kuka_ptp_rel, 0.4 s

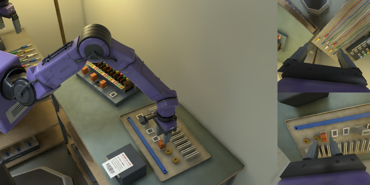R joints 156 41 -56 96 12 -45 -16, 264 -660 79, 0 0 -100, 61 79 0, 38. L joints 138 53 56 114 85 103 -161, 443 217 266, 0 0 -100, 0 100 0, 94. Torso joints 738. Base. Camera -435 -858 1018, 66 29 -69, 40 -91 0

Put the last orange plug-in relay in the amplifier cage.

R: PTP_REL {A1 -2.36, A2 2.71, A3 1.64, A4 -0.89, A5 -0.94, A6 2.74, A7 -0.65}
L: PTP_REL {A1 -0.54, A2 0.06, A3 -0.24, A4 0.36, A5 -0.17, A6 -0.87, A7 0.62}
SET_torso({t1 5.8})
